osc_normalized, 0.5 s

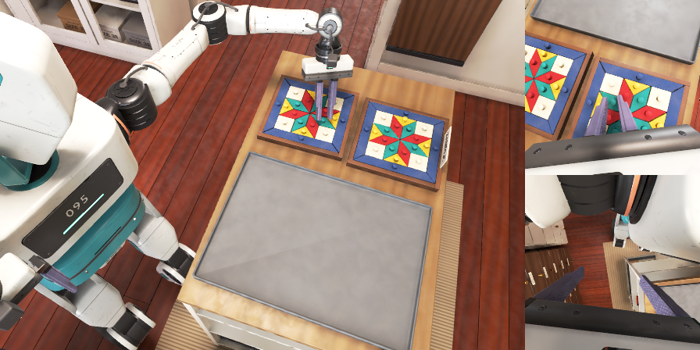R 213 -181 226, 0 0 -100, 0 100 0, 128. L 348 632 53, 25 -28 -93, -75 -67 0, 22. Base. Camera 599 -67 936, -28 42 -86, 83 56 1

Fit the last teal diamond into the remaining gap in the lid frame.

[0.000, 0.000, 0.000, 0.000, 0.000, 0.000, -1.00, -0.299, 0.206, 0.398, 0.071, 0.059, 0.002, -0.56, 0.000, 0.000, 0.000]
